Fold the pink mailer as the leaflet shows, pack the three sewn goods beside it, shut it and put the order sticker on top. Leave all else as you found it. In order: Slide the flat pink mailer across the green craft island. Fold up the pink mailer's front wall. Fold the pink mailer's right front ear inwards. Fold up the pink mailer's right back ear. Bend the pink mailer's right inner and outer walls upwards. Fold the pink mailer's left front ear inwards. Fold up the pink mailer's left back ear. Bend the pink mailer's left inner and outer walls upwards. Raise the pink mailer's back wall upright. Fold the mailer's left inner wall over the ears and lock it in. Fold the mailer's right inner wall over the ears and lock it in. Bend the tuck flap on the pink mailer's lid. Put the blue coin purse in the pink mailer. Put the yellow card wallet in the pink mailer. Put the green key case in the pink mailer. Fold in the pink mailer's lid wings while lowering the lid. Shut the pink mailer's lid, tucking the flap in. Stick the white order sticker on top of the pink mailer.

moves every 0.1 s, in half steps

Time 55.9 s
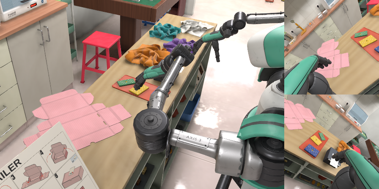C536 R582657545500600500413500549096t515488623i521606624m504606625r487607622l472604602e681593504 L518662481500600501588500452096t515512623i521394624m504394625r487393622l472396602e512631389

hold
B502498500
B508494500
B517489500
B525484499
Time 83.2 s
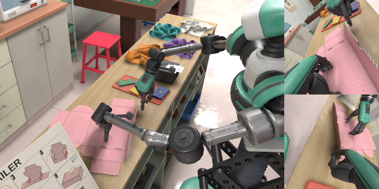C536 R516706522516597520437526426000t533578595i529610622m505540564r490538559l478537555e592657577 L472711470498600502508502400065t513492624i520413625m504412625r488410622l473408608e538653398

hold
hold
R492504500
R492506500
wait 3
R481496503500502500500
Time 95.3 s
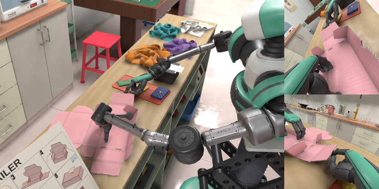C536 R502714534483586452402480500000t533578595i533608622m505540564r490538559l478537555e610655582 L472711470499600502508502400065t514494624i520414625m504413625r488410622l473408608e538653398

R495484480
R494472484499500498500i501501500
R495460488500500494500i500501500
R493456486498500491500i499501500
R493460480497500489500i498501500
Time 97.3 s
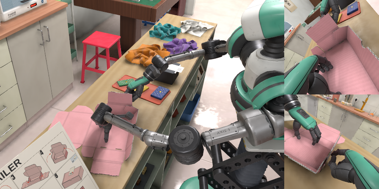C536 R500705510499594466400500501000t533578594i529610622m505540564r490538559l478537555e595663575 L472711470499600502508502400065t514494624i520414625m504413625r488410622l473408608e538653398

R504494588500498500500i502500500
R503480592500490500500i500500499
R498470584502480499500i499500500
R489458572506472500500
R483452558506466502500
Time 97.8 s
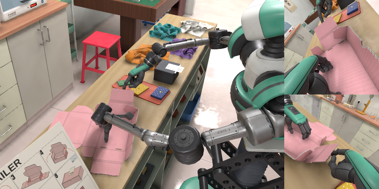C536 R501698532503595468401499489000t533578594i529610621m505540564r490538559l478537555e602651583 L472711470499600502508502400065t514494624i520414625m504413625r488410622l473408608e538653398

R472448536506464502500
R465446516504464501500
R457448499506466500500
R454452492506466500500
R461462490504472501500
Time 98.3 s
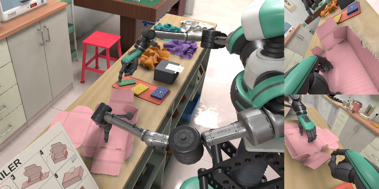C536 R494684536511596475408500460000t533578594i529610621m505540564r490538559l478537555e590652579 L472711470499600502508502400065t514494624i520414625m504413625r488410622l473408608e538653398

R469472492504478501500
R483488495
R490498497
hold
hold
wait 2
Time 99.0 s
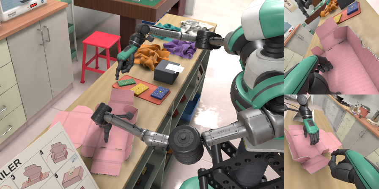C536 R491680535512597478413500451000t533578594i529610621m505540564r490538559l478537555e584652576 L472711470499600502508502400065t514494624i520414625m504413625r488410622l473408608e538653398

R493504502
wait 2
R494504500
hold
Rt500500501
Rt501491510i499503498m500500505r500500501
Rt500463528i496510494m500508528r500499515l501499504
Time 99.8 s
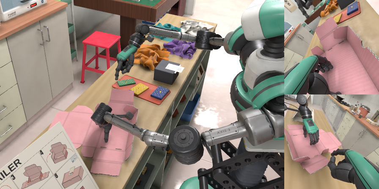C536 R490680535512597478413500451000t533574600i528612620m505540567r490538560l478537555e584652576 L472711470499600502508502400065t514494624i520414625m504413625r488410622l473408608e538653398

Rt492420528i494514490m499538548r498519546l500503530
Rt483403505i493514489m498574541r497566552l495537550
Rt485424487i496511491m499581515r497586530l490580530
Rt490458481m500553495r500567502l492581500
Rt500485490l495550479
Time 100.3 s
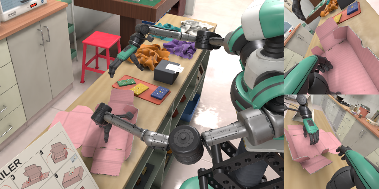C536 R490680535512597478413500451096t517466609i521629607m504626610r487620610l469615594e584652576 L472711470499600502508502400065t514494624i520414625m504413625r488410622l473408608e538653398

Rt502495495m500506496r500514492l500516486
Rt502498498m500503499l501506493
hold
Rt496504502i500496503m500497503r500497504l502496504 L505534489
Rt496510507i500491508m500490508r500490509l502491510 L506516477493496496500
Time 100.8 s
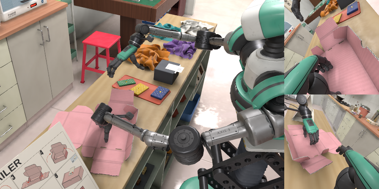C536 R490681535512597478413500451096t517465608i521628609m504628610r487628607l470622587e584652576 L472711470499600501508501400066t514493624i520412625m504411625r488410622l473408608e538653397

Rt497512509i500488510m500488510r500489509l502490510 L508492463491490496500
Rt499510507i500488509m500488509r500487509l501491508 L510454447489484495500i501501500r500501500l500501500
Rt500507504i500487508m500488508r500488508l501489508 L512420437486482496500t500502500i501500500r500501500l500501500
Rt500504503i500488507m500489507r500489507l500493506 L520404433486480496500i500499500r499500500l499500500
R502500494500498500500t500504502i500495503m500495503r500495503l500495504 L533416430487480495500t500501500i500499500r500499500l500499500e516454422
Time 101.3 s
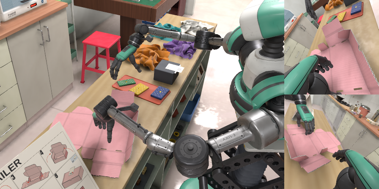C536 R490681535513597478413500451096t515479618i521609623m504610624r487609621l472607600e584652576 L476696455502600491522491403070t515496624i521411625m504411626r487411622l472409608e540647382

R496502474501492502500t500504503i500496502m500496502r500497501l500497502 L550438426489480495500
R490502446503484505500t500507504 L568460423489480495500
R485502415505476505500t500501500i500497501m500497501 L581476422489480495500
R482502396506470508500t500499499i500501500m500499500l500501499 L587486422487480495500
R480502387508468510500t500504501i500501499l500501500 L590496424487480493500
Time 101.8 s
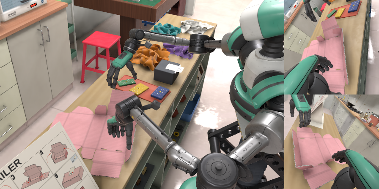C536 R486681517512598484424498435096t515483620i521607624m504606625r487607621l472605601e576654570 L494688435508598482539480410070t515496624i521410625m504411626r488410622l473408608e551640360

R481502385506468510500t500515505i500495502m500497501 L584504431489482493500
R482500388506468510500t501527506i499489503m500493501e442500443 L570510446491484496500
R483506390506468508500t500497499i500502500m500501500e447496443 L549512461493488496500
R485518401506472508500t500493499i500501500m500498500r500497501l500497502 L526506480
R491540417506472508500t500486497i500506498m500505499r500500501l500499500
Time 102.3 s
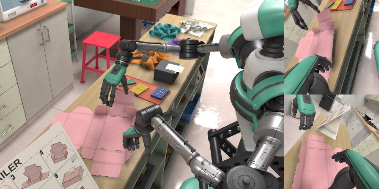C536 R482683492508599491442498418096t515492624i521605625m504604626r487607621l472605602e562655555 L508689424512597478547475416070t515496624i521410625m504411626r488410622l473408608e563638348

R499566442506472510500t500495499
R506590462506472510500i500502499r500501500
R511604474506470510500m500501500
R512602478506470510500
R510584484504476507500
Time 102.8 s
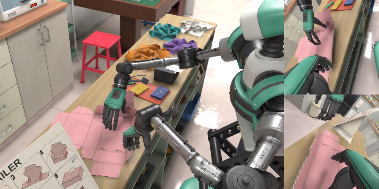C536 R483704482502600499466499406096t515487623i521602625m504607625r487607622l473601604e561662546 L508689425513597477547474416070t515496624i521410625m504411626r488410622l473408608e563638348

R507560489503484505500
R503528495501492502500
hold
hold
R500500500
hold
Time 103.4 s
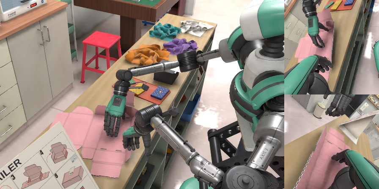C536 R484712480500600500473500404096t515487623i521602625m504607625r487607622l473601604e561664543 L508689425513597478547474416070t515496624i521410625m504411626r488410622l473408608e563638348

R500504500
R502508501
R502514501
R500516500
R500520500
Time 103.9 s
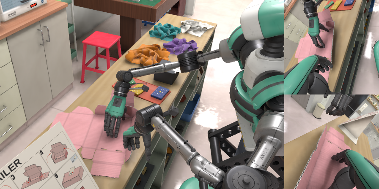C536 R484713480499600499473499404096t515487623i521602625m504607624r487607622l473601604e562665543 L508689425513597478547474416070t515496624i521410625m504411626r488410622l473408608e562638348

R502524501 L498502499
R502526501i500505498
Ri500506498
Rt500502501i501507498
Rm499501502
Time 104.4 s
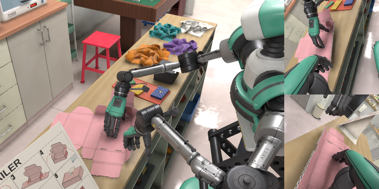C536 R484714480498600498473498404096t515485622i521607624m505606624r487607622l473601604e562665543 L508689425513597478547474416070t515496624i521410625m504411626r488410622l473408608e563638348

Rt500503501i500501500m499502502
Lt509496501i500495499m500498500
Rt500503501i500499500 Lt535477498i501484497m500488500r499494500l499499500
R501526502 Lt553452485i503465488m500462495r498480497l497495498
Rt500504501m498503501 Lt546431466i505456477m500452487r496459487l492482490
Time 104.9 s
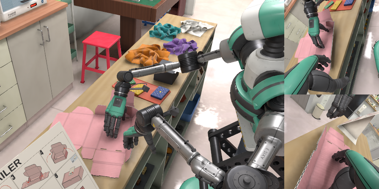C536 R484714480498600498473497404096t515486622i521606624m505606625r487607622l473601604e562665543 L508689425513597477547474416065t561464618i523383618m504384625r486396620l471406608e562638348

Lt511426454i504466477m501454478r496456479l489472481
Lt488446464m501477486r497470481l490473478
Lt488474481i501495495m500489490
Rt500504501 Lt492492495i501501501m500500499l498495494
Rt500504502 Lt494504507i502509509m500534519r501513511l500501500
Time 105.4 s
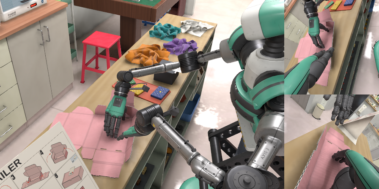C536 R484714480498600498473497404096t515486622i521606624m504607625r487607622l473602604e562665543 L508689425513597477547474416029t561399576i527360601m504352607r483358600l460378587e562638348

Lt489511514i502519515m501588510r503560521l504532519
Rt500505502m498503501 Lt482518516i502521516m501603467r506598492l513572506
Lt477515511i501517510m501568439r506585449l517579471
Lt483510504i501510505r503541441l510549452
Lt491505501i500509504r501507468l506513464
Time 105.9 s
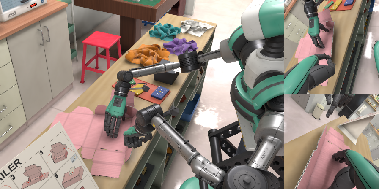C536 R484713480498600498473497404096t515487623i521606624m504607625r487607622l472602604e562665543 L508689425512597477547474416000t534419594i529385619m506460567r490463565l477464564e563638348

Lt497503501m500500495l503499485
Lt500503501r500500496l501499494
R500528500m497503500 L497510497m500500499r500500498l501500498
R500532500 L500524492r500500498l500499499
R500536500 L500542485r500500498
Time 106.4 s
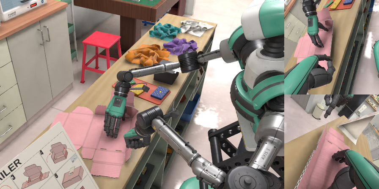C536 R484714480498600498473497404096t515487623i521606624m504606625r487607622l472602604e562665543 L509692424513597477547474416000t533422595i529390621m506460564r490463560l478463555e563638347

R502536501 L496556484e507506496
R501538502m497504501 L490566485e504508499
Rt501506502 L485568488
R499540502 L477544494
L465510501
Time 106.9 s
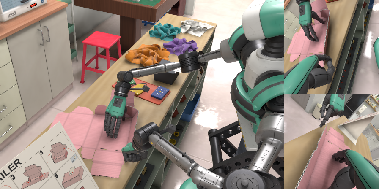C536 R484714480497600498473497404096t515486622i521606624m504606625r487607622l472602604e562665543 L506705421513597478547474416000t533422595i529390621m506460564r490463559l478462554e564641348

L456486503
Rm497505501 L453482504
Rt501507502 L454484509
L455484515
L460486525i499499500
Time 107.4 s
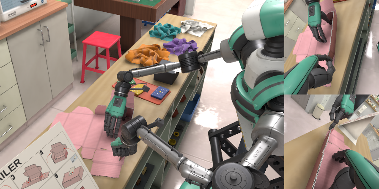C536 R484714480497600498473497404096t515486622i521606624m504606625r487607622l472602604e562665543 L497701423513597478547474416000t533422595i529391622m506460564r490463559l478462554e558641353

Rm497506501 L469490533
L477494539
Rt500508502 L484496543
L493500544
L503504544i501497498
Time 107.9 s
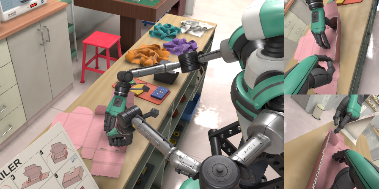C536 R484714480497600497473497404096t515486622i521606624m504606625r487607622l472602603e562665543 L493698433513597478547474416000t533422595i527393623m506460564r490463559l478462554e552643359

Rm497506500 L512510540i501496498
Rt500509502 L520516534i502495498
Rt500509503m497506500 L520516526i502495498e497500503
L516514517
L503498503500496500500
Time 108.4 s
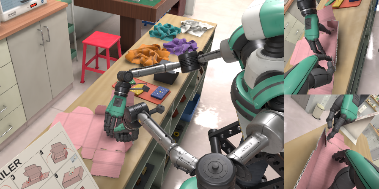C536 R484714480498600498473497404096t515487623i521606624m504607625r487607622l472602603e562665543 L499700440512597477547474416000t533422595i529388620m506460564r490463559l478462554e550643362

L493482494501488502500
Rm496506500 L477464484505478505500i501500500
L465458474506470508500
L451470464508466508500i500502501
L442490460508464508500
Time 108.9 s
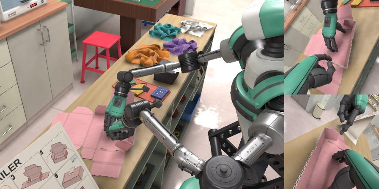C536 R484714480498600498473498404096t515487623i521606624m503610624r487607622l472603603e562665543 L492692435511598485567482428000t533422595i529388620m506460564r490463559l478462554e553641357

Rm498502501 L437510457508464508500i499502501
Rm498501501 L435518458508464510500
Rm499501501 L434528460508464510500
Rt500508502m499500501 L437538463508464510500
L445556473508462510500
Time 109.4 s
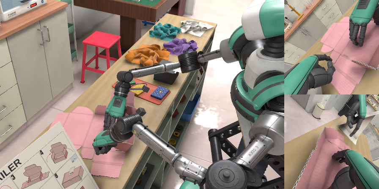C536 R484714480498600498473498404096t515486622i521606624m503610624r487607622l472603603e562665543 L477697425505600495588493452000t533422595i529390621m506460564r490463559l478462554e555643356

Rm499499502 L454574486508464510500e497524512
Rm499498502 L468576496506470508500
L479564501504476507500
Rt499510503m500497502 L487542503503484505500
L493522502
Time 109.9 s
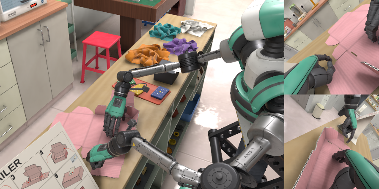C536 R483714480498600498473498404096t515486622i521606624m503610624r487607622l472603603e562665543 L472711425500600500596500472000t533422595i529390621m506460564r490463559l478462554e555649359

hold
Rt499511503m500496502
hold
Rm500495502
Rt499511503 L494504500
Rt499512503m500494503 L492506500
Rm500493503 L490508499
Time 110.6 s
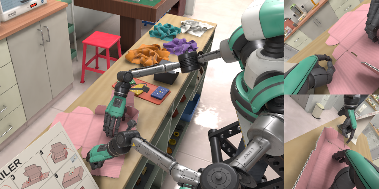C536 R483714480498600498472498404096t515486622i521606624m504610624r487607622l472603603e562665543 L471712425500600500596500473000t533422595i529390621m506460564r490463559l478462554e554649359

hold
Rt499513503
Rm500492502
hold
Rm500491502 L495510503
Rt498515504m500491503 L492518506
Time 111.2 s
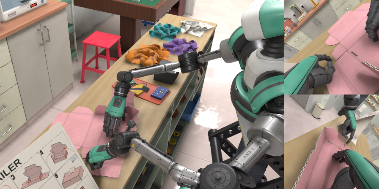C536 R483714480498600498472498404096t515485622i521606624m504609624r487607622l472603603e562665543 L471713425500600500596500473000t533422595i529390621m506460564r490463559l478462554e554650359

Rt499509503m500496501 L493520511
R503540503t500511503i500498501 L493514511
Rt500514503i500496501m500495501 L497510512
R503540505t500513504 L497510512i501501501
Rt500514504 Li501502501
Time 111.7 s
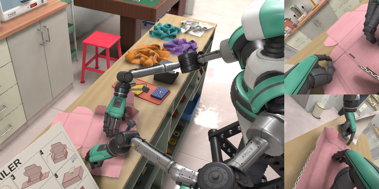C536 R483714480498600499472498404096t515485622i521604624m503609623r487607622l472603603e562665543 L470714427499600501596501473000t533422595i528389621m506460564r490463559l478462554e553651361

Rt500515504i500497501m501494502
Rt500511503i500498501m501495502 L497510503i502502500
Rt500508503i500499501 Li502503501
Rt500506502i500501500m501496502
Rt500505502 L498510501505502495500i503503501
R503542505m501497502 L498514499518502494500
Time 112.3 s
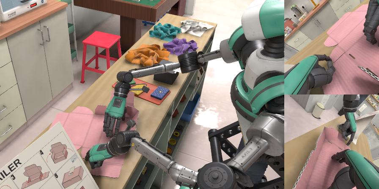C536 R483714480498600499472498404096t515485622i521603625m504609623r487607622l472603603e562665543 L470714428499600502596502473000t533422595i527389621m506460564r490463559l478462554e554651361

Rt500504501i500502499 L498516499529502493500i504503501
L500516500533504492500i504503501
Rt500506502 L499516502533504492500i504504501
Rt500509503i500502499m500497502 L499516504533504494500
Rt500512504i500501500m500496502 L500512508532502496500i504505502
